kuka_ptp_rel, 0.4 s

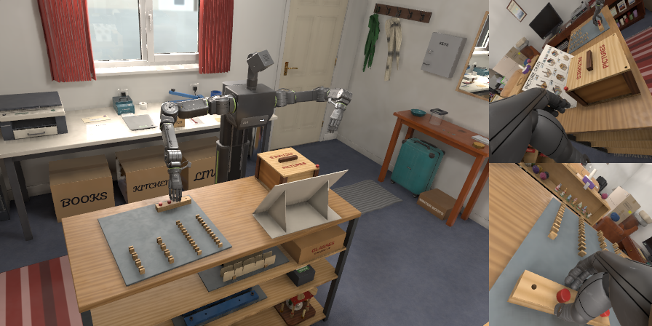R joints 93 95 -118 87 83 -28 13, 423 -603 55, 1 0 -100, 96 -27 1, 30, tips 12 18 105, 17 61 106, 4 60 105, -10 61 102, -23 62 92. L joints 107 84 -89 107 118 -76 -34, 434 337 298, 0 0 -100, -52 85 0, 81, tips 13 10 103, 18 -89 104, 3 -90 105, -11 -90 102, -24 -88 86. Torso joints 774. Base. Camera 1796 -1124 1079, -73 48 -48, 50 86 9

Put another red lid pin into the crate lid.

R: PTP_REL {A1 -0.06, A2 0.00, A3 0.05, A4 0.00, A5 -0.01, A6 0.01, A7 0.01}
R: GRIP(25.9)
R: SET_thumb({thumb_x -0.5, thumb_y 4.3, thumb_z 0.3})
R: SET_index({index_x 0.0, index_y -4.0, index_z 0.0})
R: SET_middle({middle_x 0.0, middle_y -2.1, middle_z 1.0})
R: SET_ring({ring_x 0.0, ring_y -3.0, ring_z 0.0})
R: SET_little({little_x 0.0, little_y -3.2, little_z 0.0})
